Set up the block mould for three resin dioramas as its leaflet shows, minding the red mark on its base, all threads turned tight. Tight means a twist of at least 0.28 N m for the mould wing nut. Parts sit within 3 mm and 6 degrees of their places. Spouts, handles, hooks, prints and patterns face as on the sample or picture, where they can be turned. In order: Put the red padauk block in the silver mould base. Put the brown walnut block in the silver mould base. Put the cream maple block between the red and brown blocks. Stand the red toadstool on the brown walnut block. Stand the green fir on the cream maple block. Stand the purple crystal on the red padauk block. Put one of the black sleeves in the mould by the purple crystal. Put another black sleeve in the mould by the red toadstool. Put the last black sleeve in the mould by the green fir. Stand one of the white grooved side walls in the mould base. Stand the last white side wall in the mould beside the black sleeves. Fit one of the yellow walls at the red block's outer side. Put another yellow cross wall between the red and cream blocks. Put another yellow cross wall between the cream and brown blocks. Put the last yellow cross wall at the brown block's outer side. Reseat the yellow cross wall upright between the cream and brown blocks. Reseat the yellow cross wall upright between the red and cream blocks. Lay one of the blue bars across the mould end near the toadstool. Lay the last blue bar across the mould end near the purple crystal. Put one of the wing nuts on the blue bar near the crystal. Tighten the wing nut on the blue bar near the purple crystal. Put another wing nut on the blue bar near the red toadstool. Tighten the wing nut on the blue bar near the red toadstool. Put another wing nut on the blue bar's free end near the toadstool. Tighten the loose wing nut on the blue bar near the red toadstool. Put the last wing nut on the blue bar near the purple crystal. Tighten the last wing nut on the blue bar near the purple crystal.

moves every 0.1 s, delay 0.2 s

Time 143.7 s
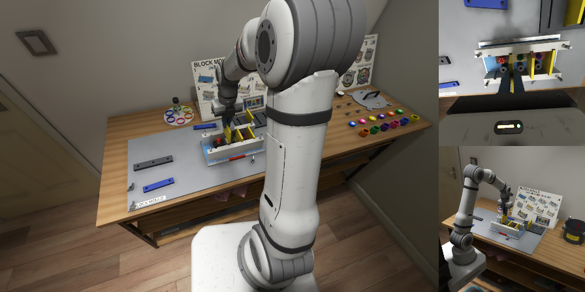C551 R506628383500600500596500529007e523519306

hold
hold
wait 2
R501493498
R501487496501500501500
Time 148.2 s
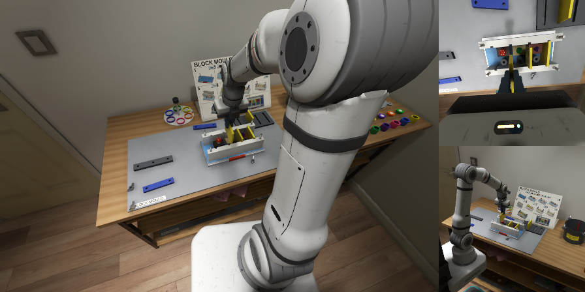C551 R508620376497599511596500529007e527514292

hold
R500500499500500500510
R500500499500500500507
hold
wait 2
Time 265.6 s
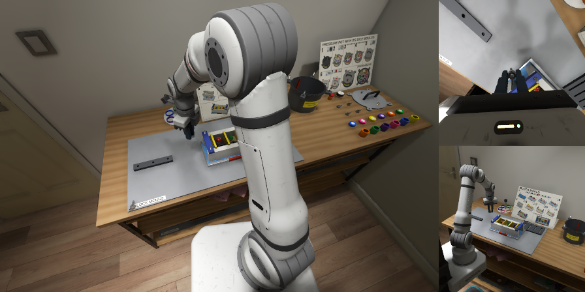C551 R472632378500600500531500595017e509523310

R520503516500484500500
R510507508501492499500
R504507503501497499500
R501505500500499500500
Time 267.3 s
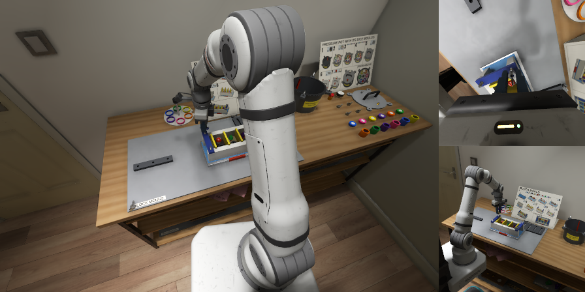C551 R482635385500600500506500600017e512525314

R500505500
R500505500
R500505500
R500505500
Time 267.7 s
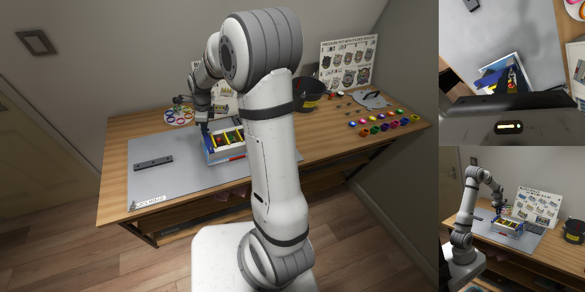C551 R482637385500600501506499600017e512525315

R500504500
hold
hold
R500502500500523500500
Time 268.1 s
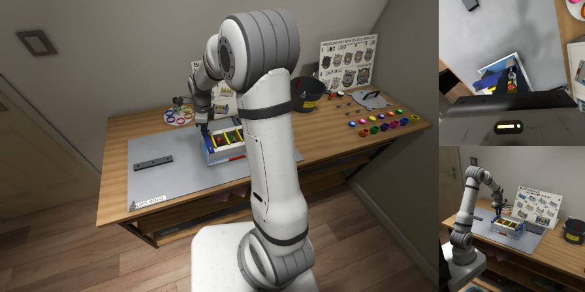C551 R482639386500600501506499600017e512526316

R500502500500545500500
R500502500500556500500
R500501500500553500525
R500501499500534500500
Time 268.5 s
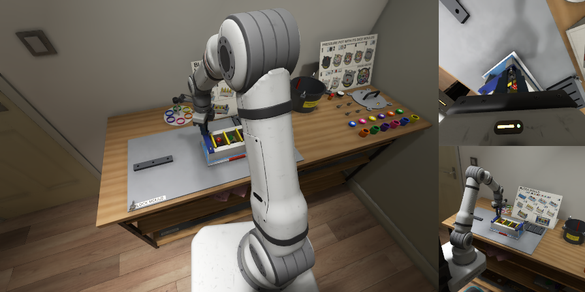C551 R482639386500600501536499593017e512526316

R500501499500514500500
hold
hold
hold
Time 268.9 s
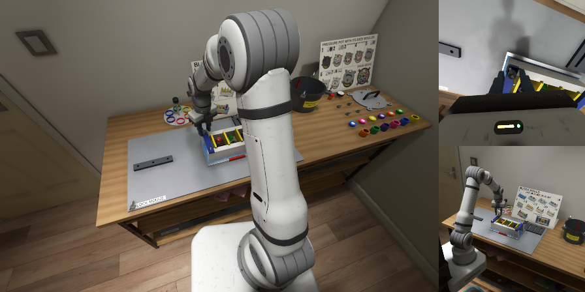C551 R482639385500600501577500564038e512526316

R500499502
R499499513
R499499525
R506500526
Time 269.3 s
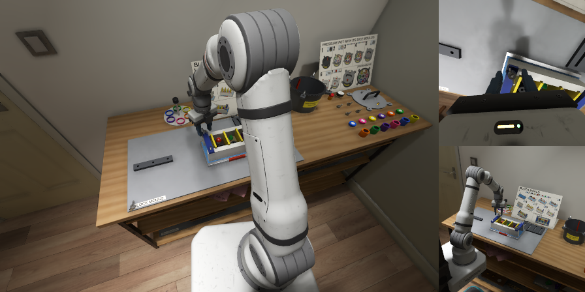C551 R482639388500600501577499564042e511527318

R515500518
R522499504
R524499493
R519499482
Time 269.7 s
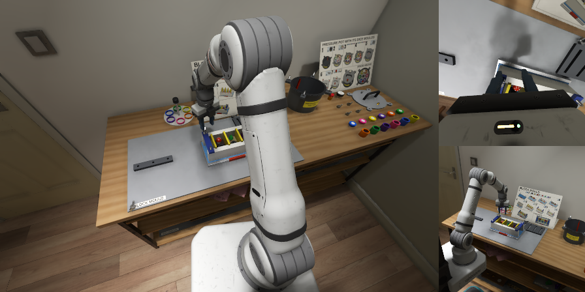C551 R487639395500600500577500564042e513529321

R511499475
R498500475
R486500482
R478500495
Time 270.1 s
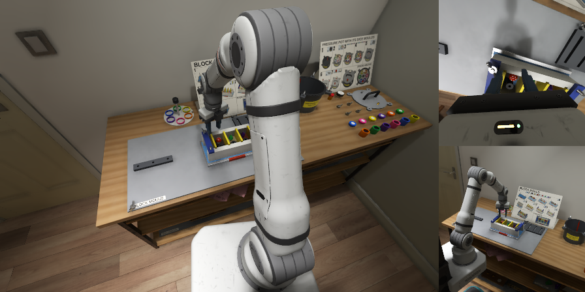C551 R492639387500600501577500564042e516525317

R475500506
R481500518
R489500525
R503500524
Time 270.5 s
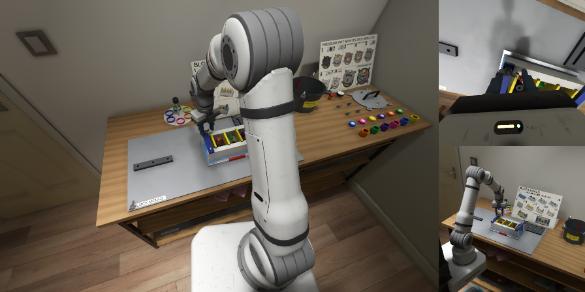C551 R483639388500600501577499564042e512527317

R514500518
R521499505
R524500493
R520499481
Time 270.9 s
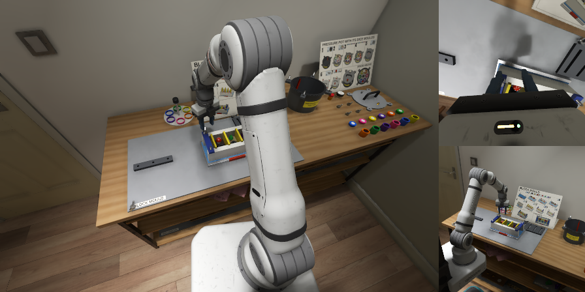C551 R486639395500600500577500564042e512529322

R512499475
R498499476
R486500482
R478500494
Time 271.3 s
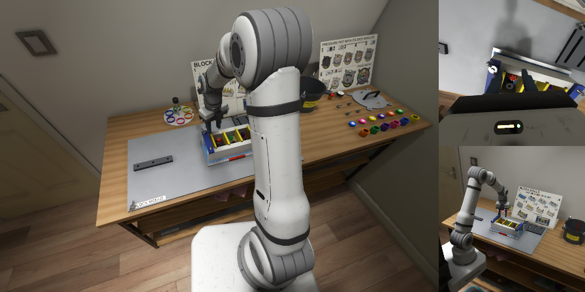C551 R492639386500600501577499564042e516525315

R476500506
R480500519
R488500525
R502500524
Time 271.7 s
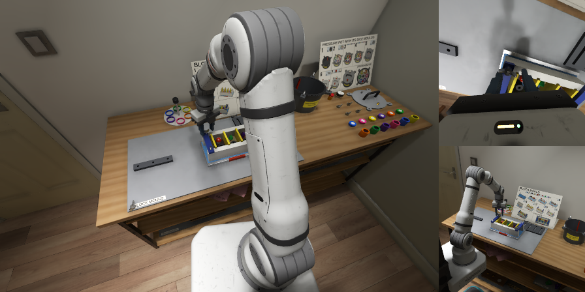C551 R483639388500600501577499564042e512527317

R514500518
R522500506
R524500493
R520499481
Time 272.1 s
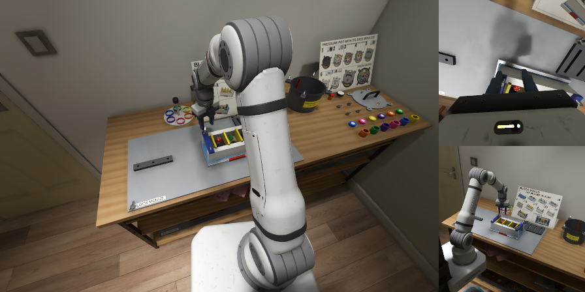C551 R487639395500600500577500564042e513529321

R512499475
R499500476
R487500482
R478500494
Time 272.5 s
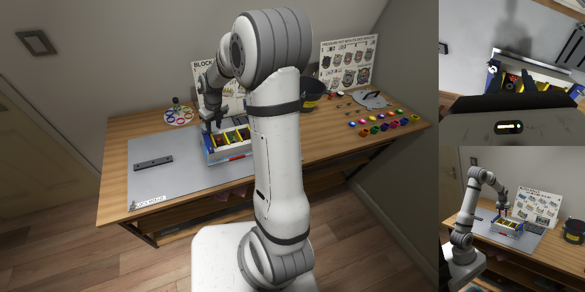C551 R492639386500600501577499564042e516525316

R475500506
R480500518
R487500522
R496501504
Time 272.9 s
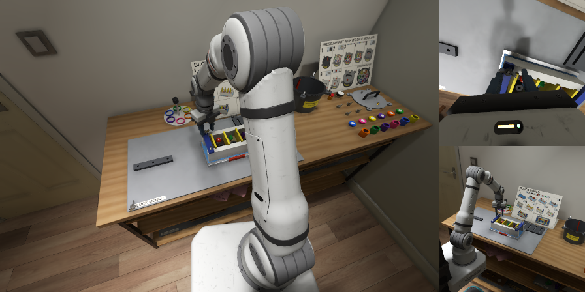C551 R483639388500600501577499564042e512527317

R501503484
R502501481
hold
hold
